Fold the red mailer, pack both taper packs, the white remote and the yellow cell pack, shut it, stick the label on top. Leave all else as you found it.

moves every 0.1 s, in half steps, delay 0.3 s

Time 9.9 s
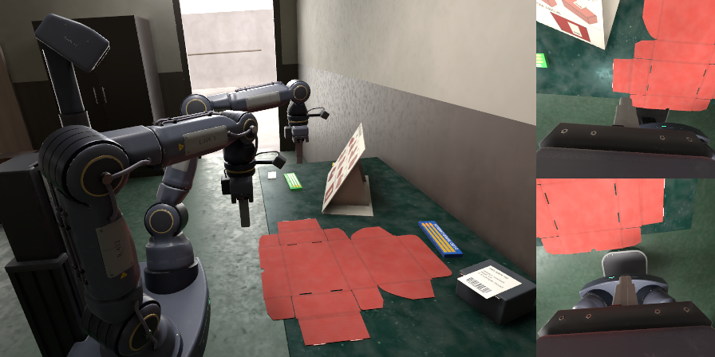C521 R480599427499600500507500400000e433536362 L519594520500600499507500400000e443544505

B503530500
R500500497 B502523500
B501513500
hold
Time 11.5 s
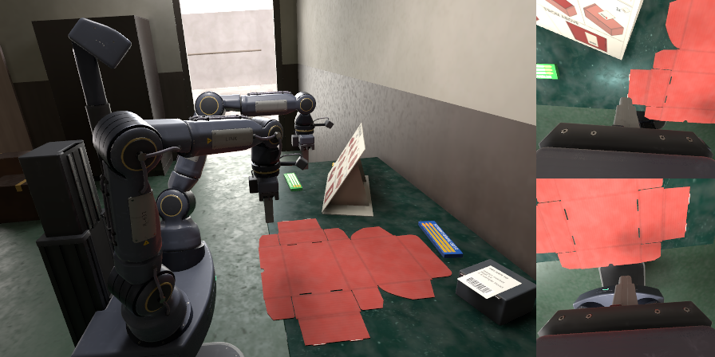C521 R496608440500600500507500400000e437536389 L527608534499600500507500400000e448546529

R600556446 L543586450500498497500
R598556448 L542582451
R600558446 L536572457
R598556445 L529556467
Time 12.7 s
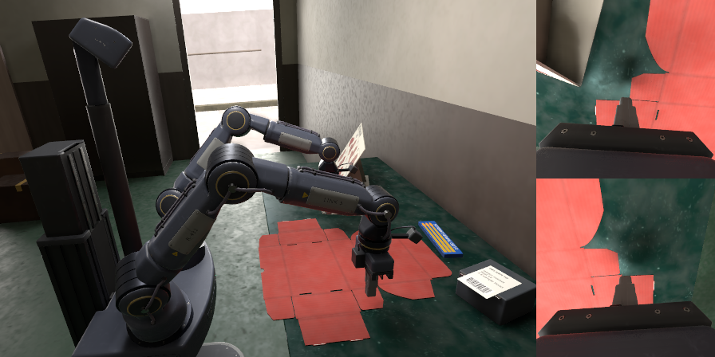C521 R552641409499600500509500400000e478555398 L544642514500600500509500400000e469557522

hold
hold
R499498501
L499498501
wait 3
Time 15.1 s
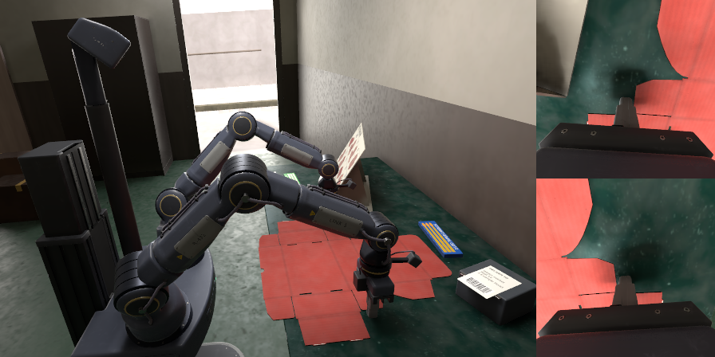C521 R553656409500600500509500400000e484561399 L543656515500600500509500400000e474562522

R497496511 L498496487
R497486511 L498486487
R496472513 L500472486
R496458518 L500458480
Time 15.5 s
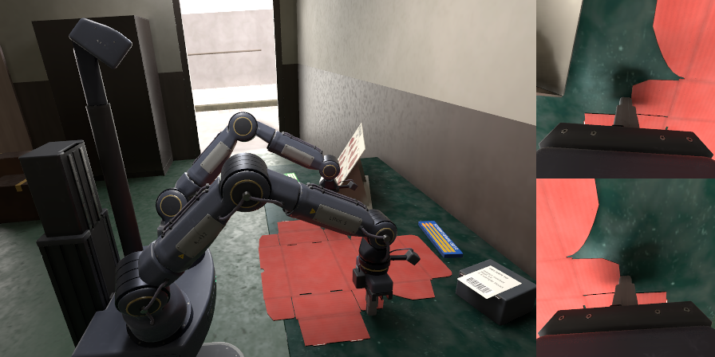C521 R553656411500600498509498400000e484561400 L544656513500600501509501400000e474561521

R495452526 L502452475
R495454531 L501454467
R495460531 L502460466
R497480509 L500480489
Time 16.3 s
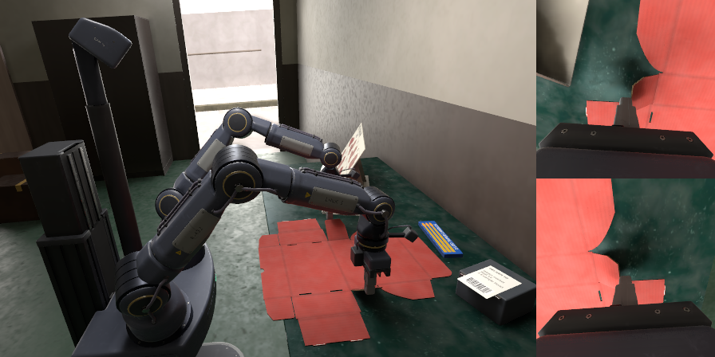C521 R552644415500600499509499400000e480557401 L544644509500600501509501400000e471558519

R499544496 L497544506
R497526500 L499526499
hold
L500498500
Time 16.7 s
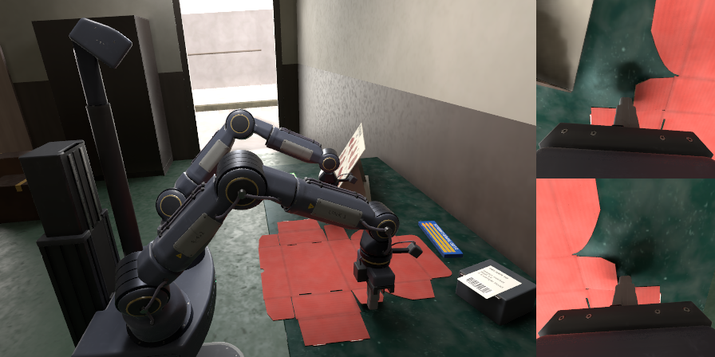C521 R553652410500600499509499400000e483560399 L543652515500600500509500400000e473560522

hold
R499498501 L499500499
R497498509 L497500489
R496494516503498500500 L495498482
R495484517 L497486480
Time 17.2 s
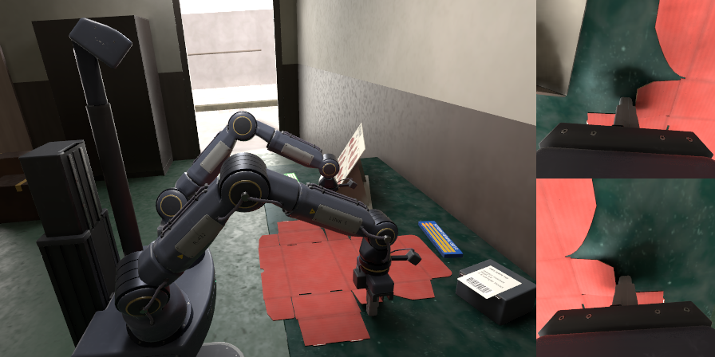C521 R553655410500600499509499400000e484561399 L544656514500600500509500400000e474561522

R496472516 L498472482
R495462523500500500500 L500460475
R493458533 L502456466499500499500
R492454548 L503452450
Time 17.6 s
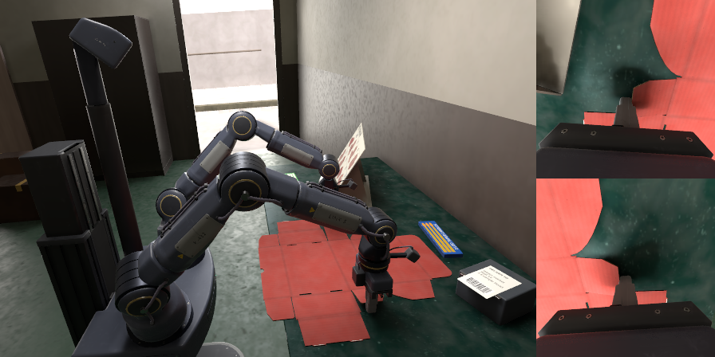C521 R553654412500600500510500400000e483560399 L543655512500600500509500400000e474561521

R491458561 L506456436
R490470574 L507468424
R489484578 L507482418
R490500574 L504500424
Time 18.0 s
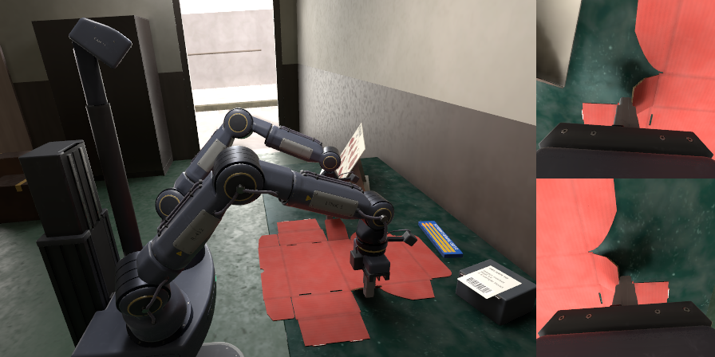C521 R552646417500600500509500400000e481557402 L544646507500600501509501400000e472558518

R490516571 L506516428
R493534562 L506534439
R494546552 L505546449
R495546534 L502546466
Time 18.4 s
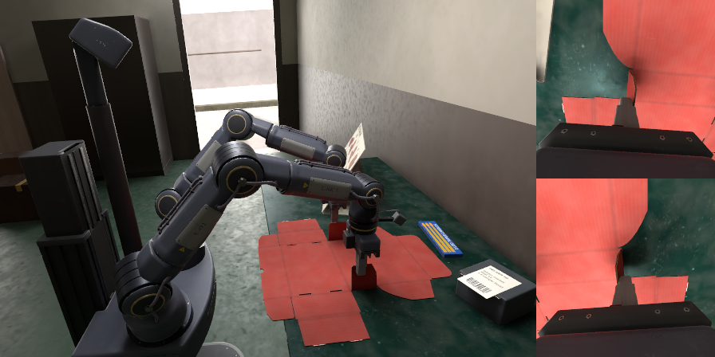C521 R551642432500600500509500400000e480557408 L545642491500600500509500400000e473558511

R495540520 L500540480
R496526507 L498526490
R497514503 L497514497
R499504499
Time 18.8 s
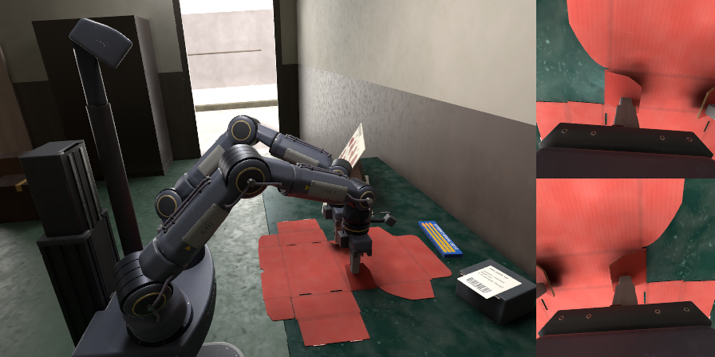C521 R550650443500600500509500400000e483561415 L546650481500600500509500400000e477562505

L499504501
hold
hold
R500464483 L496464516
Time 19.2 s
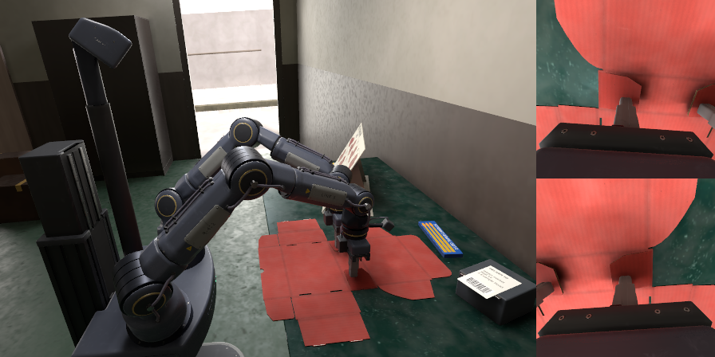C521 R549654444500600500509500400000e484562416 L546654480500600500509500400000e479563504

R501426465 L493428533
R496406446 L484408551
R485424438 L471422556
R462444427e454454458 L447442563
R437462422 L420462562
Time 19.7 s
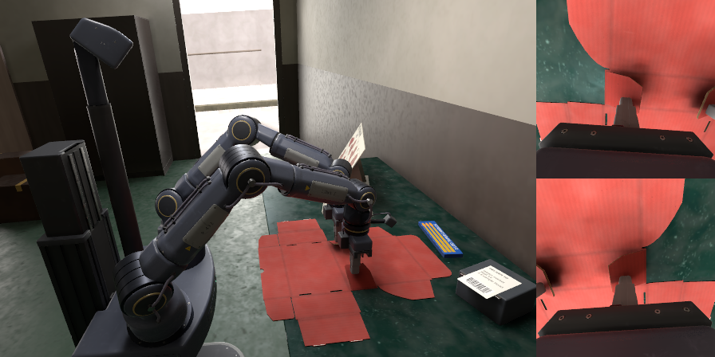C521 R550647441500600500509500400000e481559413 L546647483500600500509500400000e476560506

R418478424 L403480560
R414492428 L400492551
R410508432 L397508545
R409522442 L399522536
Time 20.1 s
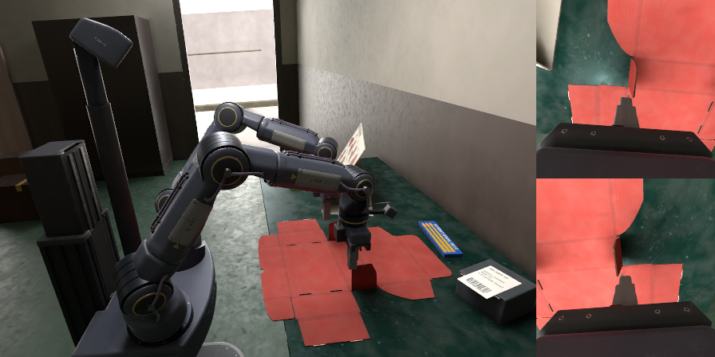C521 R543635427500600501509500400000e471550404 L536635495500600500509500400000e464551515

R406538448 L397538531
R403548451 L394548526
R402552455 L393552524
R409548459 L401548521
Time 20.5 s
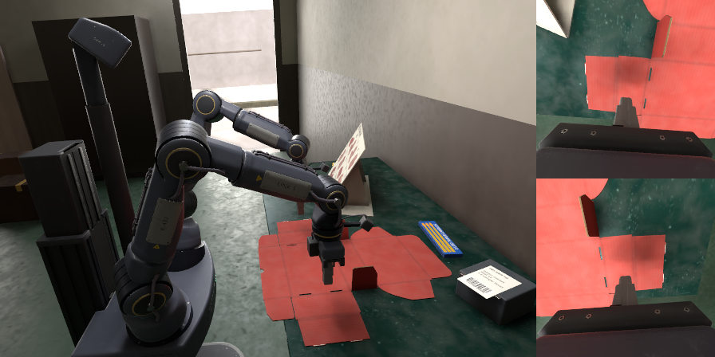C521 R525636413500600501510501400000e457542393 L516636505501600500509500400000e447543522

R440530473 L437530514
R477512489 L476510505
hold
hold
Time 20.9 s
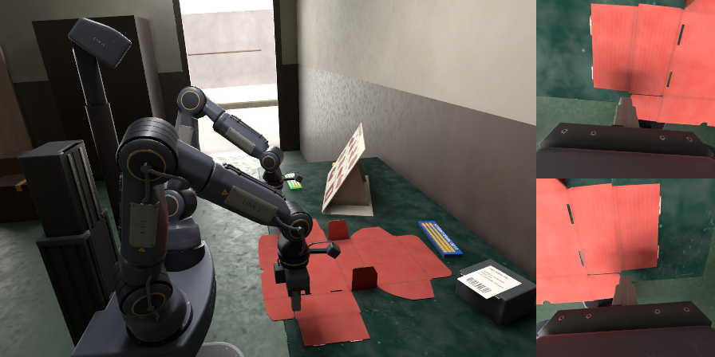C521 R505646404500600500510500400000e446539385 L495646511501600500509500400000e434540527

R494520503 L497522494
R490542504500502500500 L497544489
R493546504 L497546489501500501500
R497528506 L500528492
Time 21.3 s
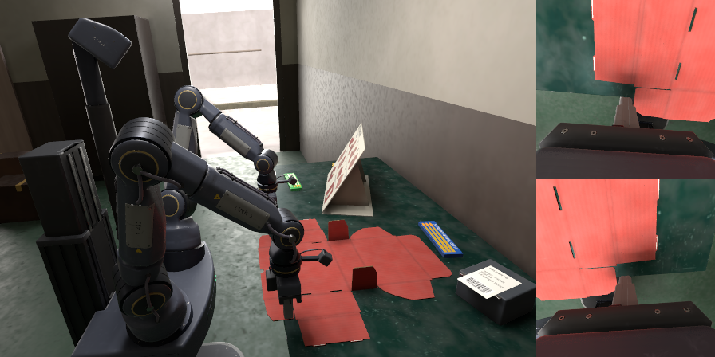C521 R502648403500600500510500400000e445539384 L492648511500600500509500400000e433540527

R496512513 L500512486
R495502520 L500504480
R496500516 L500500483
R497496511 L500496489
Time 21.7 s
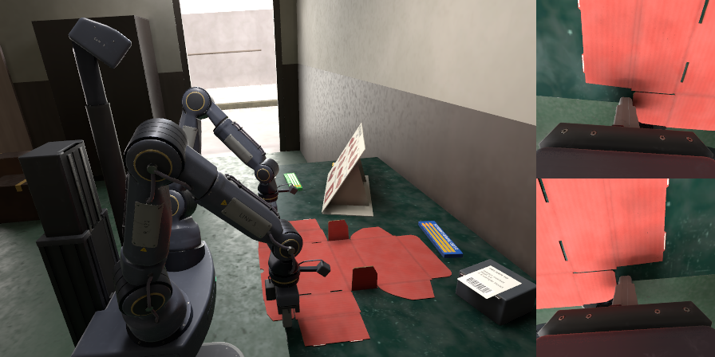C521 R501656404500600500509500400000e450540387 L492656509500600501509501400000e440541526

R497486511 L500486489
R499472513 L500472486
R499460518 L501460482
R498454523 L501456476
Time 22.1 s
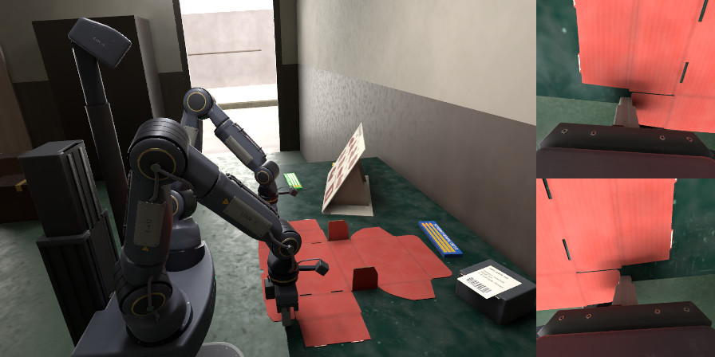C521 R501656405500600499508499400000e451540388 L492656508499600502509502400000e441541525

R496456530 L502456469
R496460530 L502460469
R499480507 L501480490
R501502482 L497502517
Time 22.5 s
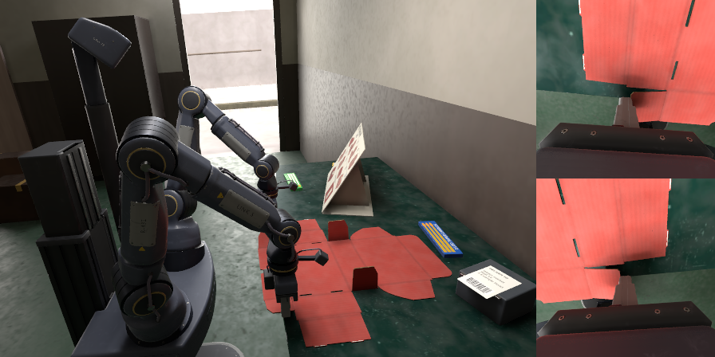C521 R501649407500600499508499400000e446539386 L492650506499600502509502400000e436540525

R504526467 L496526533
R501542470500500500500 L495542531
R500550483 L496548516
R498544493 L497544506
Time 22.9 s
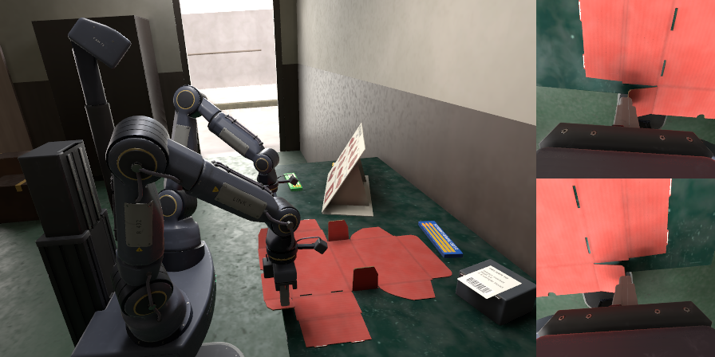C521 R501645408500600500509500400000e443538385 L492645505500600501509501400000e433539526

R497526500 L497528500
R499510501
L499500499
hold
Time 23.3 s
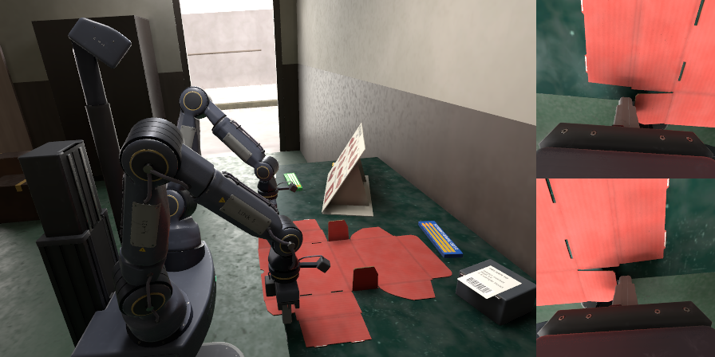C521 R501654404500600500509500400000e449540386 L492654509500600500509500400000e438541526

hold
hold
R500498508 L498500490500498500500
R503496517501498499500 L501500482499498499500
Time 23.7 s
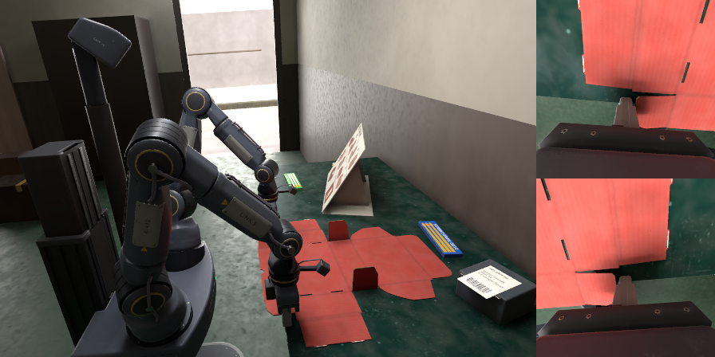C521 R501655404500600500509500400000e450540387 L492656509500600500509501400000e440541526

R503486517 L501488482
R499474516 L501472484
R498462523 L501458476
R495456531 L504454467
R494454547 L505454452
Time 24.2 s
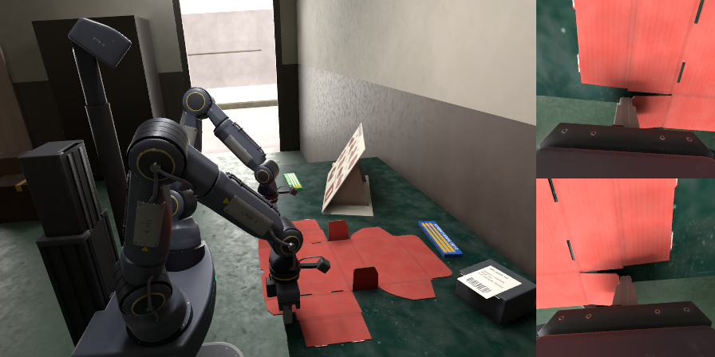C521 R502654406500600500510500400000e450540387 L492655507500600500510500400000e440541525

R491456561 L507454438
R490468574 L509466425
R489484578 L507482421
R490502577 L507500424
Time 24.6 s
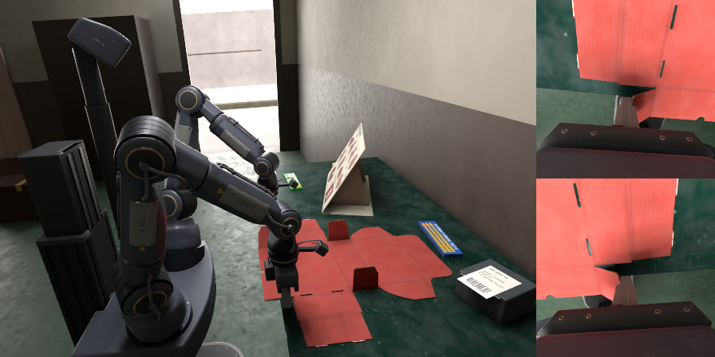C521 R501646411500600500510500400000e445538387 L493646501500600500510500401000e435539525

R491516569 L506516431
R491534561 L505534438
R492544548 L505544449
R493546535 L502546466
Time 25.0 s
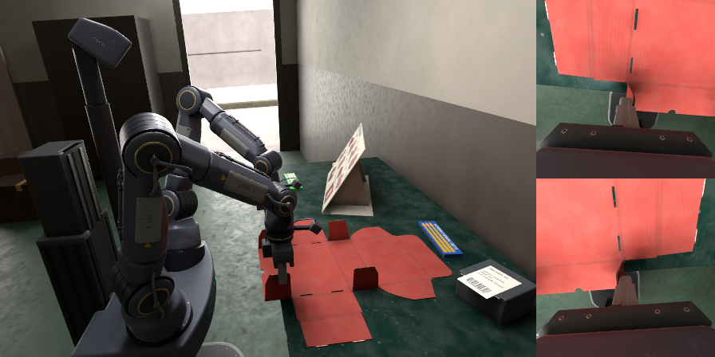C521 R500642427500600500510500400000e446538391 L494642486500600500510500400000e439539520

R495540520 L501540482
R497526509 L498526490
R499514501 L499514496
hold
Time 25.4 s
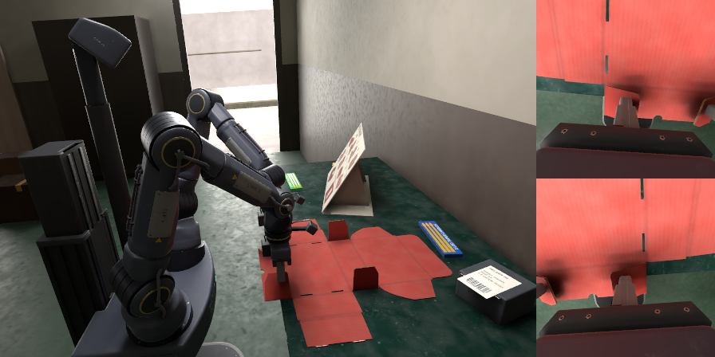C521 R499650437500600500510500400000e453540400 L495650475500600500510500400000e448541513

hold
R500464483 L496464516
R502426466500500500540 L496426533500500500540
R503402450500500500540 L501408540500500500540
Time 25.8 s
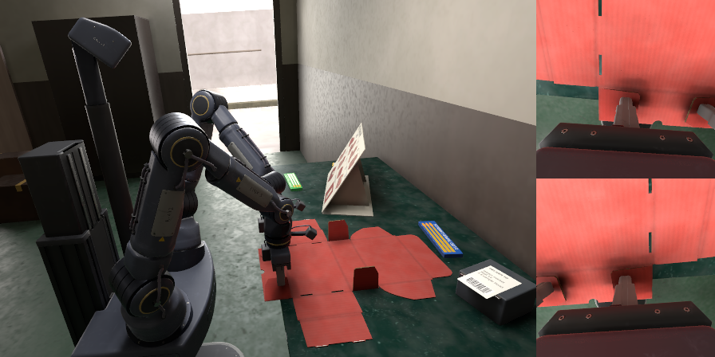C521 R499654438500600500510500400000e455540402 L495654474500600500510500400000e451542511

R505410446499496501540 L510420532500500500540
R503428453499480501540 L538440504500502500540
R498452467500462500540 L563460472500506500540
R495476479500442500540 L569480455500520500540
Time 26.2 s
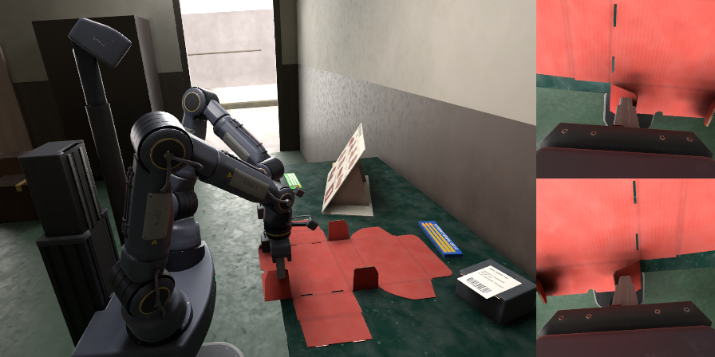C521 R499642433500600501510501400000e447538394 L495642479501600500510500400000e442540517

R494494486500430500540 L557496455499538499540
R493502490499422499536 L540512461497558494532
R493504490499422499500 L531524463496570493500
R490504490500422500500 L525528466496576493500
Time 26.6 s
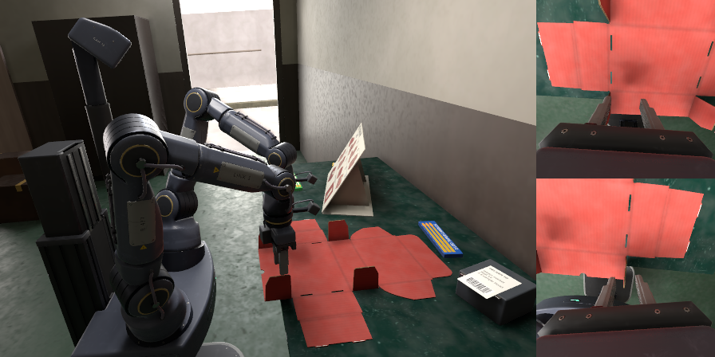C521 R500631425500600501534501406042e441537386 L506633476500600499504499400058e446541515

R491504489500422500500 L525530466494578494500
R493504490500420500500 L525530466493578493500
R493504490500422500500 L525528466494576492500e544530509
R493504490500420500500 L523528464494578492500
